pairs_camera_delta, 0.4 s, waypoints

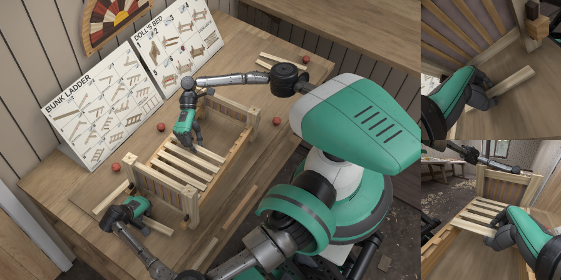R -48 26 1444, 36 83 43, -51 56 -65, 12, tips 15 26 124, 15 61 126, 7 44 66, -10 42 58, -21 41 53. L -224 266 1395, 1 57 82, -45 74 -51, 16, tips 15 -25 125, 15 -68 125, 6 -43 74, -10 -40 66, -21 -39 60. Base. Camera 1320, 0 -58 -82

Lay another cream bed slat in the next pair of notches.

R: position x=-1 y=+1 z=+2 rotation rx=+6.1 ry=+3.0 rz=-2.1 grip=-12 thumb thumb_x=+0 thumb_y=+7 thumb_z=-1 index index_x=+1 index_y=-8 index_z=-3 middle middle_x=+0 middle_y=+0 middle_z=+0 ring ring_x=+0 ring_y=+0 ring_z=+0 little little_x=+0 little_y=+0 little_z=+1 | L: position x=+0 y=+0 z=+1 grip=-9 thumb thumb_x=+0 thumb_y=-6 thumb_z=+0 index index_x=+0 index_y=+4 index_z=+0 middle middle_x=+0 middle_y=+0 middle_z=+0 ring ring_x=+0 ring_y=+0 ring_z=+0 little little_x=+0 little_y=+0 little_z=+0 | base forward=+0 left=+0 turn_left=+0.0
